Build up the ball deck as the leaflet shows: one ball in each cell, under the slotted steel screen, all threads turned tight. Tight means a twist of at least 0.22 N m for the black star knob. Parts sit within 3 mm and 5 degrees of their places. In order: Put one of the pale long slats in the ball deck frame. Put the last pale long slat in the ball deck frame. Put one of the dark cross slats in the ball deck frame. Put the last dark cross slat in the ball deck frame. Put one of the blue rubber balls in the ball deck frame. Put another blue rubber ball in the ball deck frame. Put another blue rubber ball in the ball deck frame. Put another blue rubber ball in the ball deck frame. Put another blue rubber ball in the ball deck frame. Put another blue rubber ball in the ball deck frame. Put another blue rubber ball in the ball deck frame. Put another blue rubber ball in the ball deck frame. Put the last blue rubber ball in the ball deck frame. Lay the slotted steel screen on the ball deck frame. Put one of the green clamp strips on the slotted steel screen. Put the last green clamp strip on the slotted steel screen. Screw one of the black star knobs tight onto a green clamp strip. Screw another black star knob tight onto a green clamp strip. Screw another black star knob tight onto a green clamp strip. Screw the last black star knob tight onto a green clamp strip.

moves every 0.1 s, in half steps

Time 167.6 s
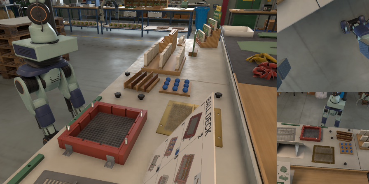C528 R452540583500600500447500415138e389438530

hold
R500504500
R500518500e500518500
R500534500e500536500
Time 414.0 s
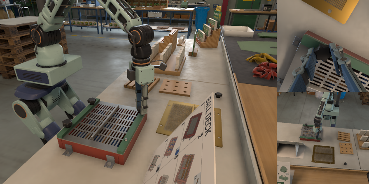C528 R501602413502600500529500404031e441485458

R496502500502620504500e525508532
R496502500504620503500
R496502500504620503500
R496502500504616503500
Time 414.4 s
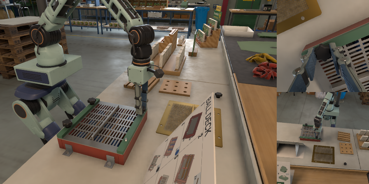C528 R501602413501600500443501418031e445487464

R496502500501618502500
R496502500501618502500
R496502500501620502500
R496502500501618502500
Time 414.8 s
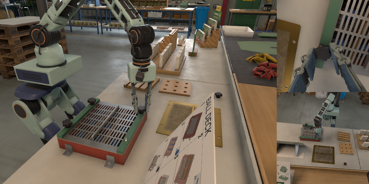C528 R501602413501600500400501493031e450489470

R495502498503618501500e524520530
R495502498503620501500
R495502498502618504500
R495502498502596504500
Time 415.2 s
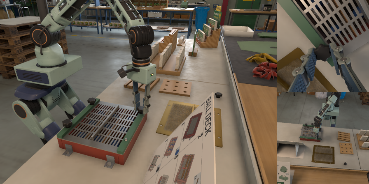C528 R501602413502600500431501573031e454493477

R495502498502572504519
R495502498501540502500
R497502499501514502500
hold
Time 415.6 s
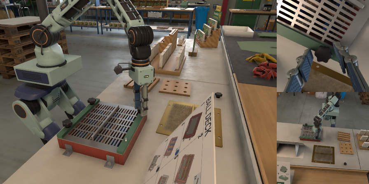C528 R500602413501600500460500592050e456494479

R501502502501490502500
R500502500500450500500
R500500500500408500500
R498498501500386500500
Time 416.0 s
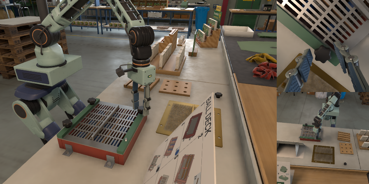C528 R500603413500600501430500571050e455493476

R501498502499384498500
R500500500502384499500
R502500499502384499500
R500500500500384500500e484490477
